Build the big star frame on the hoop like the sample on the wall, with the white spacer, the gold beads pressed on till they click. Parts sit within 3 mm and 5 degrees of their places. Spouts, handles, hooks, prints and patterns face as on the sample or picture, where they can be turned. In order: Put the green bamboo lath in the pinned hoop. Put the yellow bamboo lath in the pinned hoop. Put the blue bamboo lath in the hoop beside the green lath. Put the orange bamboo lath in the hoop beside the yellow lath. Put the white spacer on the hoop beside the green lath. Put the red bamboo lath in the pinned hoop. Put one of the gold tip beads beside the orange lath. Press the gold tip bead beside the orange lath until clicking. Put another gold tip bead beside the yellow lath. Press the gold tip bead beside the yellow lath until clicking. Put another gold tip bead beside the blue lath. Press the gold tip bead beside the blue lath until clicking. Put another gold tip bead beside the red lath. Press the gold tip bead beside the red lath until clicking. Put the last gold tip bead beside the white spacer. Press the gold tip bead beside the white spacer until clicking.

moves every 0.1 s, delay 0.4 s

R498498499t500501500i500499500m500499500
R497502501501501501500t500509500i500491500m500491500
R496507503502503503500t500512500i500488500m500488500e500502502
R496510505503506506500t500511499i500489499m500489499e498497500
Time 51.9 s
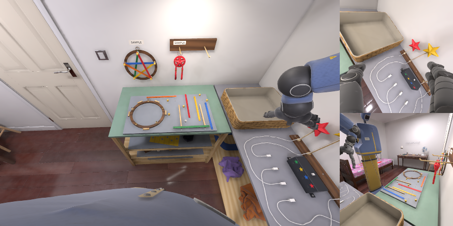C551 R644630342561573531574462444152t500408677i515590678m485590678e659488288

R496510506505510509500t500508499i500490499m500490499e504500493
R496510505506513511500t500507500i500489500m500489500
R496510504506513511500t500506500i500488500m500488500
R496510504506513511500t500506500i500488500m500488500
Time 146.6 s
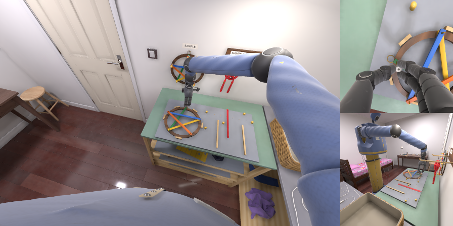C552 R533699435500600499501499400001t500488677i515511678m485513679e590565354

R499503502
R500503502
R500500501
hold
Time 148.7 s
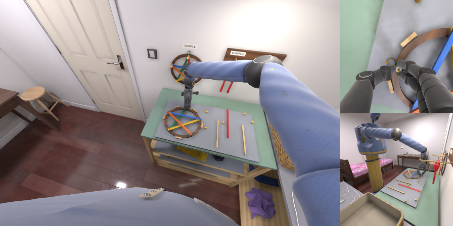C552 R533708436500600500501500400001t500488677i515511678m485513679e586572355

Rt500494500i500506500m500504500
Rt500493500i500507500m500505500
Rt500494500i500507500m500505500
hold
Ri500501500m500501500
hold
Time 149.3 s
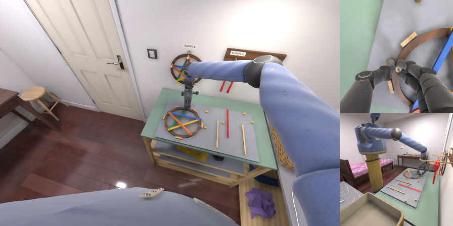C552 R533709436500600500501500400004t500486677i515512678m485514678e586572354

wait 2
R499494499
R499487499
R501478498501501499500
R504470495503502500500t500501500
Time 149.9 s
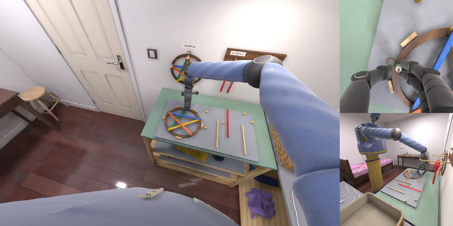C552 R533709436500600500501500400015t500480677i515518678m485518678e586572355

R512472491506505501500
R522484485510509501500
R526496480512512502500
R524499481512513503500
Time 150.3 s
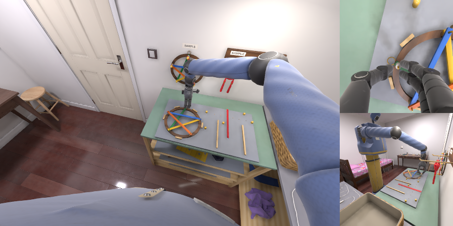C552 R534702435500600501500501400015t500480677i515518678m485518678e589568354

R522500483511514503500
R519500485510515503500e537507480
R520500485509516504500e534507480
R521500484507517505500
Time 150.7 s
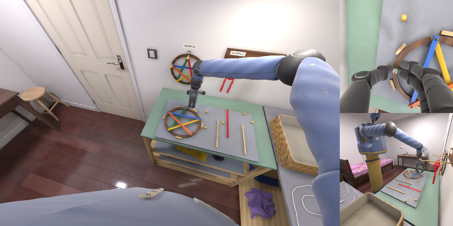C552 R543696430499599517485516402014t500481677i515518678m485518678e610563348

R523501483504518505500
R524500484501518505500
R524501484500518505500
R523501484500518505500
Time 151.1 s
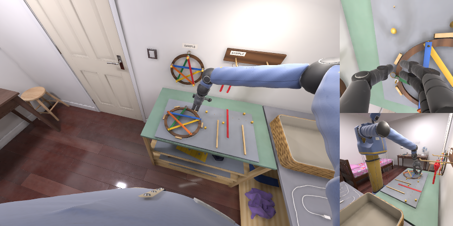C552 R552696424500595531462528412014t500481677i515518678m485518678e627565339

R523500484500518505500
R524500484500518504500e518505484
R523501483500518504500
R523501484500518505500
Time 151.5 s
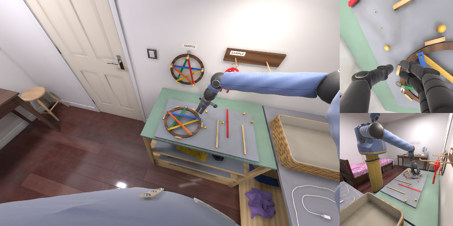C552 R563697417501595533438526426014t500481677i515518678m485518678e639569330

R524501483500518505500
R524500484500517504500
R523501484500518504500
R523501484500518505500e517503481
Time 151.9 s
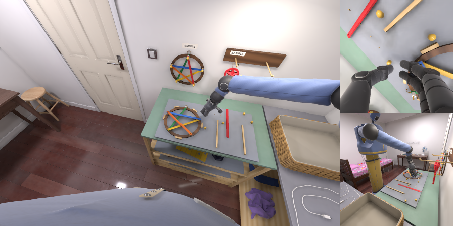C552 R574698410503595532418521446014t500481677i515518678m485518678e648572323

R523501484499517506500e517503480
R523500485498517507500
R522501486497516509500
R520500488496514511500
